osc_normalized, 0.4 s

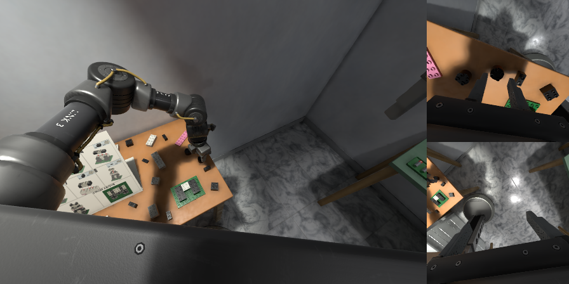R 371 -351 521, 0 0 -100, 18 -98 0, 110. L 489 104 55, 0 0 -100, -75 -66 0, 40. Camera 121 6 738, 55 6 -83, 10 -99 0

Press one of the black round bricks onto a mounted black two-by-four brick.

[0.000, 0.000, 0.000, 0.000, 0.000, 0.000, -1.00, 0.008, 0.000, -0.013, 0.002, 0.012, 0.011, 0.26]
